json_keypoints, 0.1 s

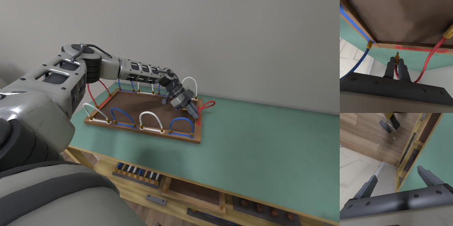R 300 -291 1054, 0 0 -100, 56 83 0, 110. L 519 197 918, 8 -74 -67, 99 10 0, 12. Base. Head 35 41. Camera 109 49 1297, 61 44 -66, 58 -81 0
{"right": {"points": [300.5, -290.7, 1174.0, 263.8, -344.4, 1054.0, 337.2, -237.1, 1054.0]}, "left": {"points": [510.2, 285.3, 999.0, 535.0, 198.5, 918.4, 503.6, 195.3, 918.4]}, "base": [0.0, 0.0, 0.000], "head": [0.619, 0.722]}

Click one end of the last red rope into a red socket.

{"right": {"points": [300.4, -290.7, 1174.0, 263.6, -344.4, 1054.0, 337.1, -237.1, 1054.0]}, "left": {"points": [510.5, 279.4, 993.1, 529.7, 192.1, 912.4, 509.8, 190.1, 912.4]}}
